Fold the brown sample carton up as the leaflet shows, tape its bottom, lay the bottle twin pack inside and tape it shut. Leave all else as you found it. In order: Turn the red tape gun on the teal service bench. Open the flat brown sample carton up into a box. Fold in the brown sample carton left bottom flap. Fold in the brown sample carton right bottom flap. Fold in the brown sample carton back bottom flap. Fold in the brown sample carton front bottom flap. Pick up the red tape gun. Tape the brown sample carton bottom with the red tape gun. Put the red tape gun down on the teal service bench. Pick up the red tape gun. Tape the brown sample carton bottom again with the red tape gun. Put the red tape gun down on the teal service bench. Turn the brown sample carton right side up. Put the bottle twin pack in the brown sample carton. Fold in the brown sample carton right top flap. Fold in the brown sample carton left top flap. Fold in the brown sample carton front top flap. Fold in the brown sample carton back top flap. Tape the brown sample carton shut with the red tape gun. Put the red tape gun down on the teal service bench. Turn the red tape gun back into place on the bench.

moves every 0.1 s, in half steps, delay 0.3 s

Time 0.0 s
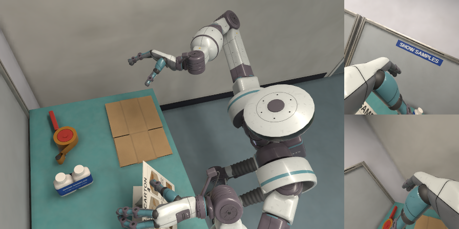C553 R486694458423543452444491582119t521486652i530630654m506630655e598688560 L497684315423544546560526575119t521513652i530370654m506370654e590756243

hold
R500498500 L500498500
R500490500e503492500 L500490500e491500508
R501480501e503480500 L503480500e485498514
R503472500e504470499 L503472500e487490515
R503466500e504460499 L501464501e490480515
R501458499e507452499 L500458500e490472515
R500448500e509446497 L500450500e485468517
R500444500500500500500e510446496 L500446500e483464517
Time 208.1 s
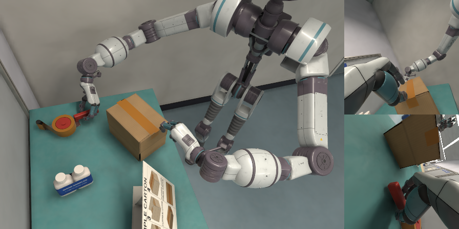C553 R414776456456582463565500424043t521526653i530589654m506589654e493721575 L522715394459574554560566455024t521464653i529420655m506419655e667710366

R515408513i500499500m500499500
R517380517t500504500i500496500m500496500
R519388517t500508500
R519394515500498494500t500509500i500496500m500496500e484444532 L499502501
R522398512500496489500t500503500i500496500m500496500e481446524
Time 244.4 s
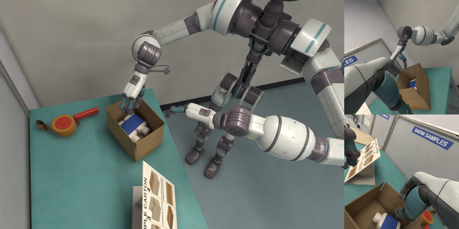C553 R480721429495599485448484416029t521533653i529581654m506584654e491727556 L534711406463591520583542463119t522514652i530372654m505370654e687674356

R439516561474462508500t500504500i500496500m500496500e556518576 L429512515507532513500
R436524566474462508500t500505500i500496500m500496500e551516562 L427514517508532512500
R432522570473462506500t500505500i500496500m500496500e543518542 L426508518505530511500
R429524573473460506500t500505500i500496500m500496500e538536511 L450506514504520507500
R429524573473460506500t500505500i500496500m500496500 L479504507
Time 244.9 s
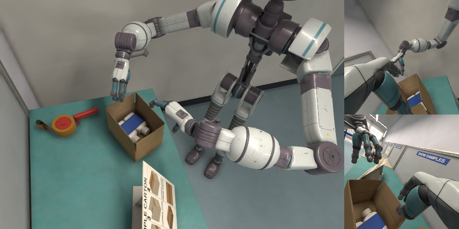C553 R465721444499592461484461409017t522539653i529575654m506577654e500722588 L515713412462585538562553443119t522514652i530372654m505370654e662693359

R451518552480470505500t500505500i500495500m500496500
R480508522491484503500t500505500i500495500m500496500 L506500497500500500500
R497504503499496501500t500505500i500495500m500495500 L504500499
Rt500504500m500495500
Rt500501499i500499499m501500500
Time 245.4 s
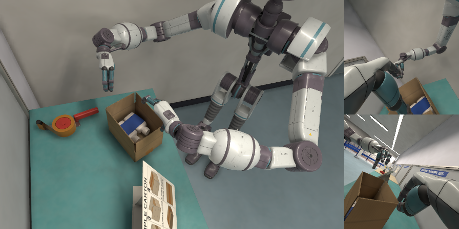C553 R451725460509582443513442419002t522547653i529568655m506571654e509730590 L506714415463582544552557437119t522514652i530372654m505370654e648700364

Rt500509497i500493498m500498499
Rt500505499i500496499m500499500
R500500500
hold
Ri500497499
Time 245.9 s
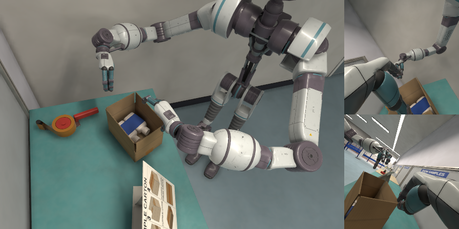C553 R451725460509582443514442419000t521551653i530565655m506566654e509731589 L506714415464582544552557437119t522514652i530372654m505370654e648700364

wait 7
Rt500503499i500498499
hold
hold
hold
Rt500503499
hold
hold
R504538496i500497499 L497536503
R510574488 L494572506
R517590481 L488586514e494542520
R519566474 L483562519e487526515
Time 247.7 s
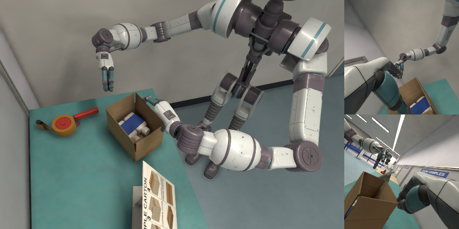C553 R451725460509582443514443419000t521551653i530566655m506566654e509731589 L506714415464582544552557437119t522514652i530372654m505370654e648700364

R529536464 L472532532499500501500e474512513
R539516457 L466518546499500499500e464506512
R541508453 L460512551493500496500e453490506
R538516456 L461522549489500491500e449476504
R532526461 L462536547481500485500t499496501
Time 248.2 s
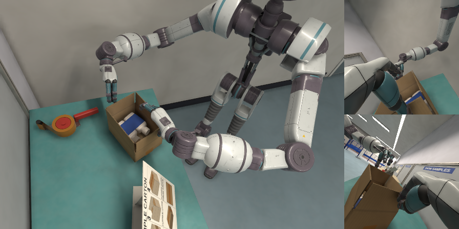C553 R455742454510582443514442419000t521551653i530566655m506566654e515738586 L503730419464582545552557437119t522514652i530372654m505370654e645708368

R525528471 L466544540474500478500t499495502
R517528481 L475548529469500477500t500494502
R509526489 L483548519469500477500
R506522492 L488548514469500477500t501496501
L488546511472500477500t501499500e436438508
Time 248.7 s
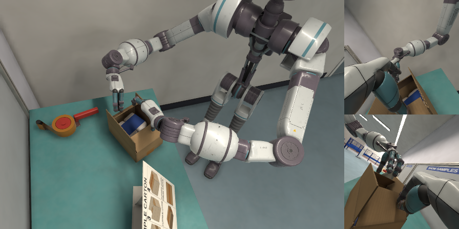C553 R464745444509582443514443419000t521550654i530564654m506566654e516741582 L494736430474591533558542430119t521516651i530372654m505370654e630699369

R494490494499504499500 L491540508476500481500t501501500e446450510
R486462494497510500500t502513495i499491496m500497498 L491534505482498487500
R476426495494514500500t503523490i499484493m500493496 L497532503489498491500t501503499
R469404494494518500500t505531485i499479490m501491495e472472508 L500530500t501503499
R457414475493520498500e468476492 L501526499499500499500t501504498i500497499m501500500
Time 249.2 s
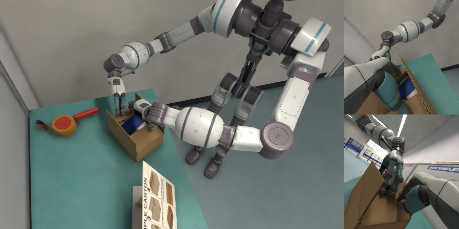C553 R465748442509582443513442419000t520551653i530565655m506566654e517743581 L491748433494599508563510423119t521510653i530372654m505370654e614683371

R449442455492520500500t506529487i499478490 L501520499499502499500t501505499m501500501
R440472431492522500500 L500514500i500498500
R437490422494520500500 Lt501505499
R459498445496514501500t504522490i498484493m500495498 L501508499500500500500t501504498
R484498477t502513494i497490496m499498499
